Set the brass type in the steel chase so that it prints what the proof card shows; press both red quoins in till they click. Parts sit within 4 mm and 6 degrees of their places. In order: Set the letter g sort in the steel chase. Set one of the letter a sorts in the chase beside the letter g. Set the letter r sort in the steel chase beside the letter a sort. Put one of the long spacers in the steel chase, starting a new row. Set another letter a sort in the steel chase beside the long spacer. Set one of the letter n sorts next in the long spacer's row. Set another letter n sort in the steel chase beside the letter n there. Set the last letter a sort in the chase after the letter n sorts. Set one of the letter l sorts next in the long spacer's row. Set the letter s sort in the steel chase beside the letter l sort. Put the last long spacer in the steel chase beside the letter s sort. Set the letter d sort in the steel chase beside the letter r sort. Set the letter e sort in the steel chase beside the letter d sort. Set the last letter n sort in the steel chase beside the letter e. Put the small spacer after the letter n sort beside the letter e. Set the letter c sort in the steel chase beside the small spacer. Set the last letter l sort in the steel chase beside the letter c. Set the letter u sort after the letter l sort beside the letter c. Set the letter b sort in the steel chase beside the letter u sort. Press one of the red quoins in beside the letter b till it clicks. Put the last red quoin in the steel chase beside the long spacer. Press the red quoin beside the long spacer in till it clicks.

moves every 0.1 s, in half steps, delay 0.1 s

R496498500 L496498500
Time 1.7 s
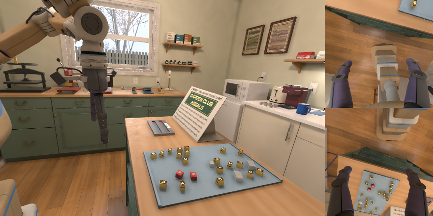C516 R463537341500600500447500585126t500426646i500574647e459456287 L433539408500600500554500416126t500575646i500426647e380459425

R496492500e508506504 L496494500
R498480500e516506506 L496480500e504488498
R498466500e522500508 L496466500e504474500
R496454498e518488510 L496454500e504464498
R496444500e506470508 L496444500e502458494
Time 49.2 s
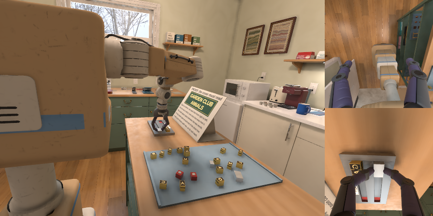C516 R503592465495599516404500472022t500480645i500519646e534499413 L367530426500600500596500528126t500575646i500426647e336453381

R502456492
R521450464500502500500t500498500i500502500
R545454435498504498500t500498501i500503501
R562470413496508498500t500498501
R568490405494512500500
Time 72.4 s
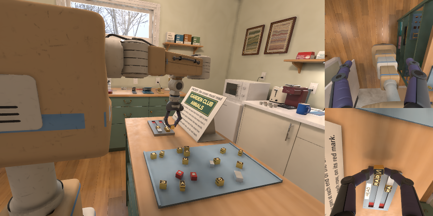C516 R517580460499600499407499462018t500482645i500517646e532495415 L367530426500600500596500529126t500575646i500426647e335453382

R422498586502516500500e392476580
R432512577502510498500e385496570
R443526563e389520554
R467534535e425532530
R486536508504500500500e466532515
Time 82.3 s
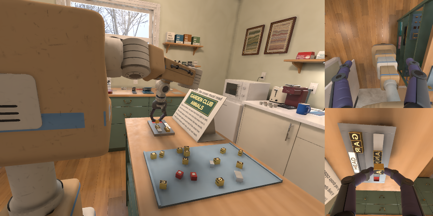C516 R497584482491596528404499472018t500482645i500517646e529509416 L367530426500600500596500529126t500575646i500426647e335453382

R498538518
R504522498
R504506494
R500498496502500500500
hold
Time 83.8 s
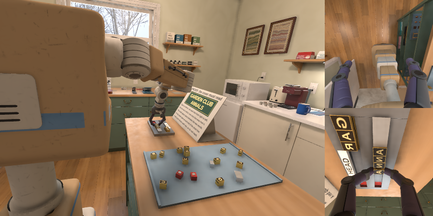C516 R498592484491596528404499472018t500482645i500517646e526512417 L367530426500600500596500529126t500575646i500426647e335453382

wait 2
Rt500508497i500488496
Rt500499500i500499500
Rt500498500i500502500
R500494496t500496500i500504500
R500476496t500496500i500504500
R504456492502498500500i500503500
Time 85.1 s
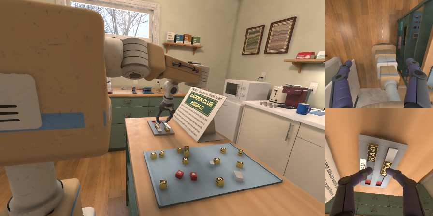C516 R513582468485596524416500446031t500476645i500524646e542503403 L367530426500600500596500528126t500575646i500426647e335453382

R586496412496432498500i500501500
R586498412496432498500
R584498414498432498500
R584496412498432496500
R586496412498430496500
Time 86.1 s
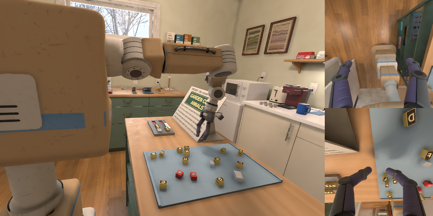C516 R561582421480598494529500404033t500475646i500525646e552490381 L367530426500600500596500528126t500575646i500426647e335453382

R580496414502432496500e506492484
R580498412502432496500
R580498412502436496500
R578498416502448496500
R570500424502464498500
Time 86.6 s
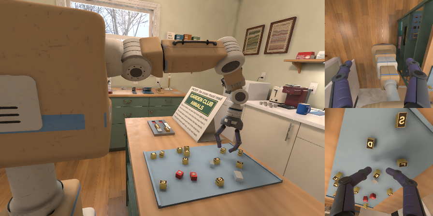C516 R584583398489598487577500437033t500475646i500525646e553486377 L367530426500600500596500529126t500575646i500426647e335454382

R551504443502482498500
R531506463500494498500e500504506
R516502482e500502508
hold
hold
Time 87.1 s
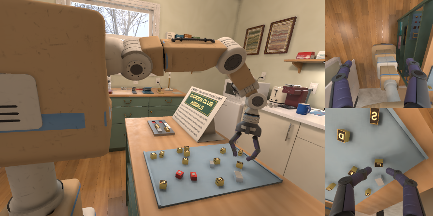C516 R592584390490599486582500443033t500475646i500525646e553486377 L367530426500600500596500528126t500575646i500426647e335453382

hold
R496512496
R494528494
R494530494
R496524496t500505500i500496501
R498518498
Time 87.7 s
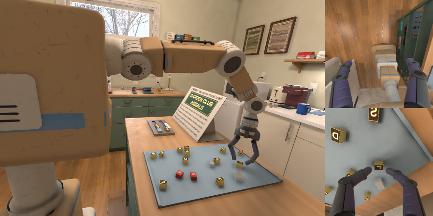C516 R592590389490598486582500443033t500475646i500525646e553489378 L367530426500600500596500528126t500575646i500426647e335453382

R498512498t500505500i500495500
hold
R498500496t500508497i500488496
Rt500515494i500478491
Rt500519491i500472487
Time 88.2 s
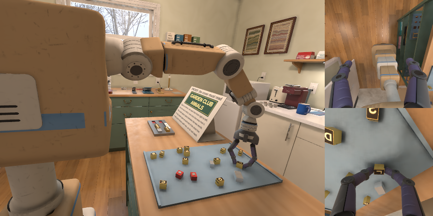C516 R592593389490599486582500443020t500482646i500518646e553491379 L367530426500600500596500528126t500575646i500426647e335453382

Rt500518492i500474488
Rt500517493i500475489
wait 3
R496494496
hold
hold
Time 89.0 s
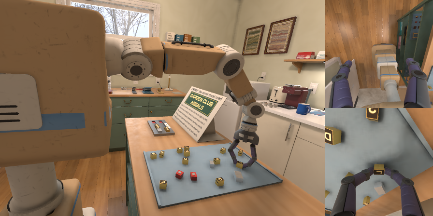C516 R592593389490599486582500443018t500483645i500517646e553490378 L367530426500600500596500529126t500575646i500426647e335453382

Rt500516494i500476490
hold
R498484498
R498464496t500515494i500477490
R486448508500504500500t500514495i500479491e496460500
R465442533500512500500t500513495i500480492
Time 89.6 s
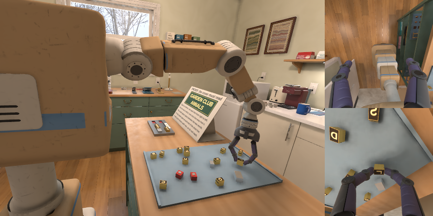C516 R591586390490599486582500442018t500483645i500517646e553485377 L367530426500600500596500528126t500575646i500426647e335453382

R441450557500524500500t500512495i500481492
R426474572500540502500i500482492
R416490582500554502500t500511496i500483493
R416496584500562502500
R414496584500566500500
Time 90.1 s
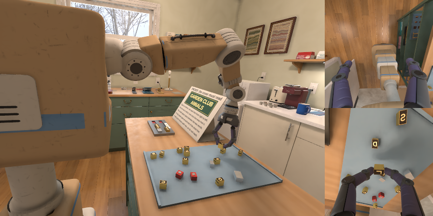C516 R572580410486599491552500415018t500482646i500517646e552481378 L367530426500600500596500529126t500575646i500426647e335453382

R414496584500566500500
R416496584500566502500
R414498584500568502500
R414498584500566502500
R418496582500564500500
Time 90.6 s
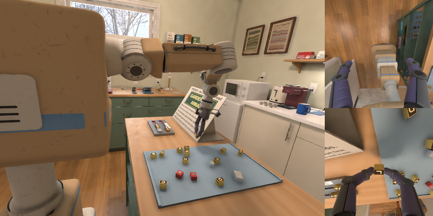C516 R546580437483598501486499401018t500482646i500517646e551491385 L367530426500600500596500529126t500575646i500426647e335453382

R416496582500566500500i500484494
R414496584502568500500
R416498582502566500500e467542563
R414498582500566500500e457526569
R414494584500566500500e448516577
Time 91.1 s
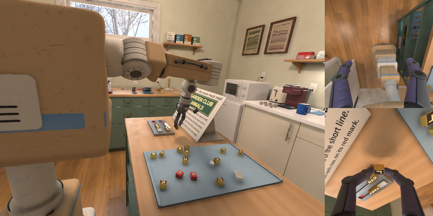C516 R525580458486598510435499424018t500482646i500518646e544502400 L367530426500600500596500529126t500575646i500426647e335453382

R414494584500566500500e438508579
R414496584502562500500e428498584
R414496586502556500500e416492580
R422506578502542500500e408490576
R431522567502524500500
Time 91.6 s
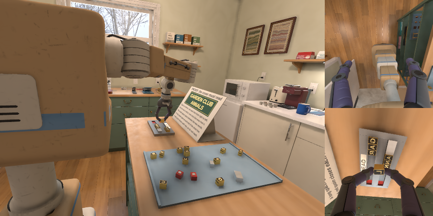C516 R503581482493599516406498467018t500482646i500518646e523501422 L367530426500600500596500529126t500575646i500426647e335453382

R451532549502512500500
R476538519
R494530500
R500514494
hold
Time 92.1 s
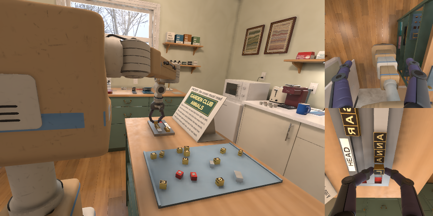C516 R496589489494598516404498472018t500482646i500518646e512505427 L367530426500600500596500528126t500575646i500426647e335453382

hold
hold
hold
R500496494
hold
R500496494
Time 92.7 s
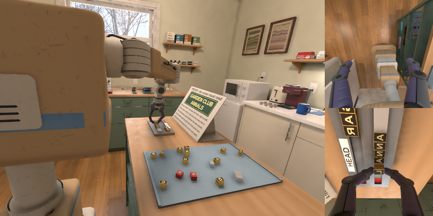C516 R496589489494598517404498472018t500482646i500518646e512505427 L367530426500600500596500529126t500575646i500426647e335453382

hold
hold
R498498492500500498500
R498500490500500496500
R498502490
R500504492
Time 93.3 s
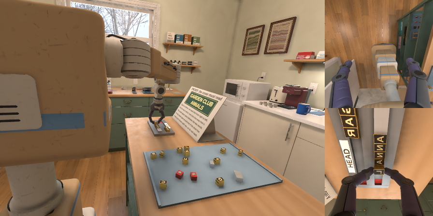C516 R496590488495599516404500472018t500482646i500518646e513505427 L367530426500600500596500528126t500575646i500426647e335453382

R500504492
R500506492
R500502492
R498498492
R498498492
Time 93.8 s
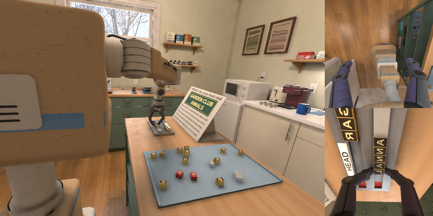C516 R497592487495599517404500472019t500482646i500518646e513506426 L367530426500600500596500528126t500575646i500426647e335453382

hold
hold
R500500494t500505498i500492497
Rt500499500i500499500
Rt500498500i500502500
R500496496t500496500i500504500
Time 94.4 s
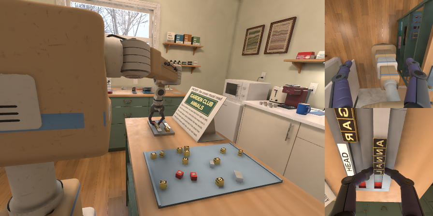C516 R497592487495598517404500472020t500481646i500518646e514507426 L367530426500600500596500528126t500575646i500426647e335453382

R500484496t500496500i500505500
R498468496
R498452496t500498500
R498444494t500498500
R498452494
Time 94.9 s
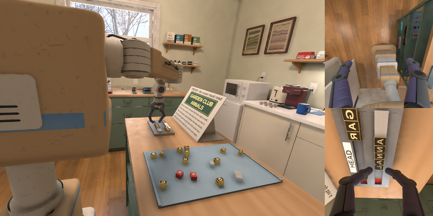C516 R497585487495598517404500472030t500477646i500523646e516502426 L367530426500600500596500529126t500575646i500426647e335453382

R498466496
R498480496
R498492496i500501500
hold
hold
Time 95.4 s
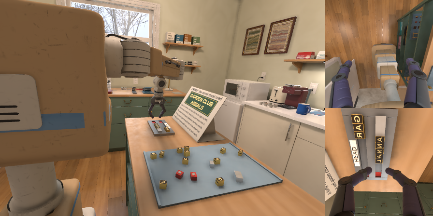C516 R497579487495599516404500472032t500476646i500524646e516500426 L367530426500600500596500528126t500575646i500426647e335453382

hold
B505500500
B514500501
B522500501
B528500500
B532500500
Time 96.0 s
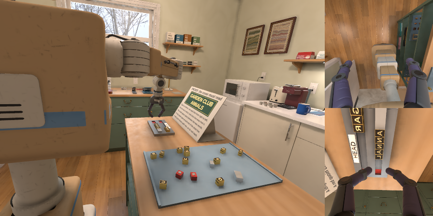C516 R494580496495599516404500472032t500476646i500524646e513500435 L364530435500600500596500529126t500575646i500426647e333454390

B534500500
B532500500
B527500501
B520500501
R500494492 B511500500
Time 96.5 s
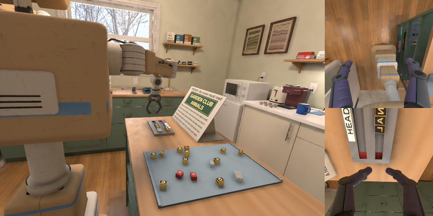C516 R489580510495599516404500472032t500476646i500524646e509500449 L360530449500600500596500529126t500575646i500426647e328453405

hold
hold
hold
hold
hold
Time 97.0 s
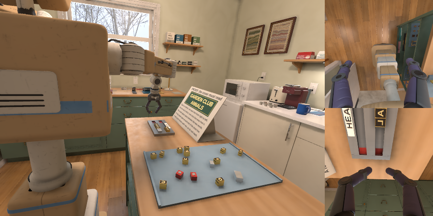C516 R489579511495599517404500472032t500476646i500524646e509500450 L360530450500600500596500529126t500575646i500426647e328453406

hold
hold
hold
hold
hold
